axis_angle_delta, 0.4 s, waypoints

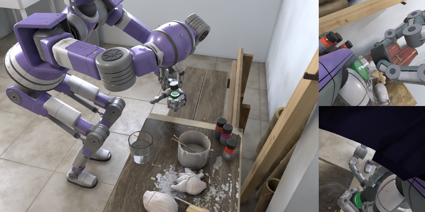R 518 -99 392, 22 -4 -97, -96 17 -22, 26, tips 15 26 124, 24 67 125, 6 67 125, -10 42 56. L 508 -160 331, -26 -97 0, -97 26 0, 30, tips 15 12 123, 20 -33 74, 5 -32 74, -9 -28 69. Camera 677 -895 942, -20 75 -63, 97 26 0

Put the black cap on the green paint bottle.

right position: 0.7 0.0 -0.6; rotation: 0.20 0.98 0.02 1.2; gripper: 1.1; thumb: 0.1 1.7 -0.5; index: -0.1 -0.9 -0.2; middle: 0.0 -0.8 -0.2; ring: 0.0 0.0 0.1
left position: 0.0 0.0 0.0; rotation: 0.91 -0.41 -0.07 0.1; gripper: 3.1; thumb: 0.0 0.0 0.0; index: 0.0 -0.1 -0.4; middle: 0.0 -0.2 -0.4; ring: 0.0 -0.2 -0.4
